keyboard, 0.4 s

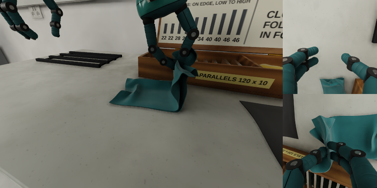R 70 64 258, 31 95 -7, -93 32 20, 0, tips 0 -14 146, 12 3 147, -12 4 146. L -249 10 335, 0 100 1, 37 -1 93, 44, tips 0 31 145, 12 -30 146, -12 -31 146. Base. Head 22 30. Camera 156, 0 50 87, 100 0 0

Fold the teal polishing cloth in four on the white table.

R> a26 f10 w3 k1 l5 x1 L> x1
